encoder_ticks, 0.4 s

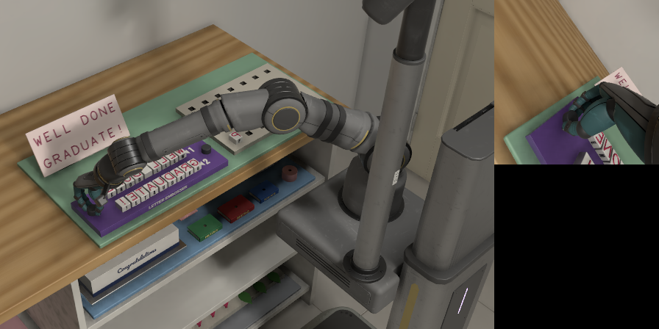R joints -59 53 3 59 -39 46 65, 420 505 45, 0 0 -100, 96 29 0, 18, tips 13 22 105, 18 52 105, 4 52 106. Torso joints 523. Base. Camera -603 1011 1146, 55 -51 -66, -66 -75 3
1380,2648,2083,2717,1609,2575,2789,18,13,22,105,18,52,105,4,52,106,523,0,0,2048

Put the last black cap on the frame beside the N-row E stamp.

1382,2641,2086,2712,1612,2585,2780,23,13,19,105,18,56,106,4,55,106,523,0,0,2048
